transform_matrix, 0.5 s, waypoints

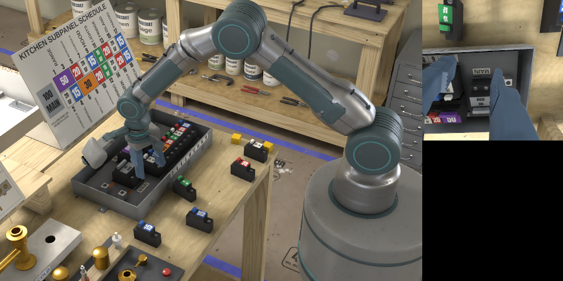R 636 121 971, 1 0 -100, 34 94 0, 57. Base. Camera -151 1102 2065, 39 -68 -62, -87 -49 0
matrix: -0.942 0.336 0.008 0.636 0.336 0.942 -0.004 0.121 -0.008 -0.001 -1.000 0.971; gripper: 0.057
base: 0.000 0.000 0.000

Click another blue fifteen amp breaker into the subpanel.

matrix: -0.223 0.975 0.005 0.584 0.975 0.223 0.001 0.217 0.000 0.005 -1.000 0.965
